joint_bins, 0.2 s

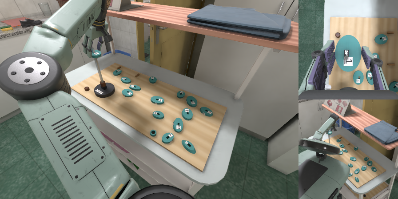R joints -65 115 85 62 98 94 115, 787 418 270, 19 46 -87, 93 -37 0, 55. Torso joints 583. Base. Head 13 44. Camera 236 18 537, 71 16 -69, 22 -97 0

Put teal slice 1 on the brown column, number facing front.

122 116 127 145 137 123 117 105 128 128 128 128 128 128
